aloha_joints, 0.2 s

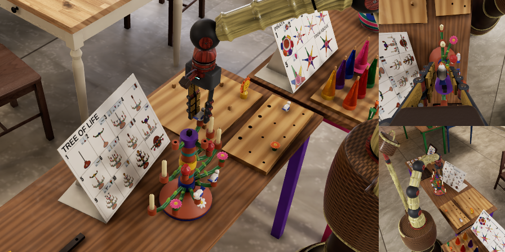R joints -45 16 23 77 0 64 126, 477 443 344, -1 0 -100, -99 -15 1, 32. Torso joints 271. Base. Camera -284 1311 1387, 49 -53 -69, -71 -71 4
[-0.779, 0.274, 0.399, 1.345, 0.004, 1.122, 2.199, 0.24, 0.271, 0.000, 0.000, 0.000]

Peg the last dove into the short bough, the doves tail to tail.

[-0.779, 0.267, 0.384, 1.336, 0.004, 1.153, 2.199, 0.24, 0.271, 0.000, 0.000, 0.000]
